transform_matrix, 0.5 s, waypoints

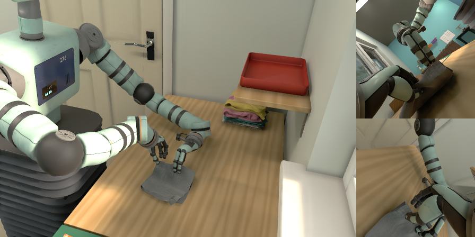R 438 35 71, 19 -1 -98, 12 99 2, 21, tips 12 23 105, 18 56 106, 4 56 105. L 506 30 41, -6 -69 -72, 6 72 -70, 0, tips 15 -35 103, 19 -48 105, 4 -47 104. Base. Camera 727 -720 723, -25 82 -52, 95 30 2
right matrix: -0.975 0.121 0.186 0.438 0.122 0.992 -0.006 0.035 -0.185 0.017 -0.983 0.071; gripper: 0.021; thumb: 0.012 0.023 0.105; index: 0.018 0.056 0.106; middle: 0.004 0.056 0.105
left matrix: -0.996 0.061 -0.062 0.506 0.087 0.716 -0.693 0.030 0.002 -0.695 -0.719 0.041; gripper: 0.000; thumb: 0.015 -0.035 0.103; index: 0.019 -0.048 0.105; middle: 0.004 -0.047 0.104
base: 0.000 0.000 0.000

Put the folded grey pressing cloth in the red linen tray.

right matrix: -0.978 0.122 0.171 0.421 0.123 0.992 -0.006 0.016 -0.170 0.015 -0.985 0.103; gripper: 0.025; thumb: 0.012 0.021 0.105; index: 0.018 0.058 0.106; middle: 0.004 0.058 0.105
left matrix: -0.996 0.066 -0.060 0.510 0.089 0.719 -0.689 0.030 -0.003 -0.692 -0.722 0.061; thumb: 0.015 -0.050 0.096; index: 0.017 -0.036 0.100; middle: 0.004 -0.044 0.103
base: 0.000 0.000 -0.001
